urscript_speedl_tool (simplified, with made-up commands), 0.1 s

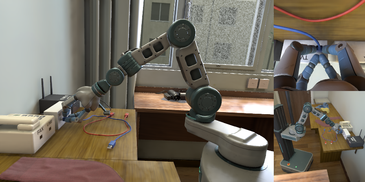R -274 265 671, -75 66 -1, -45 -52 -73, 12, tips 0 -21 156, 21 0 156, 0 10 151, -11 0 151. Base. Camera 321, 1 21 98, 100 -6 0

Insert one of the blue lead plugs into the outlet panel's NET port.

speedl(in_tool([-0.005, 0.014, 0.012, -0.05, -0.07, 0.00]), a=5)
rq_move(255)
set_thumb([0.000, 0.030, -0.017])
set_index([-0.044, 0.000, -0.029])
set_middle([0.000, -0.036, -0.017])
set_ring([0.049, 0.000, -0.025])
set_base([0.000, 0.000, 0.00])
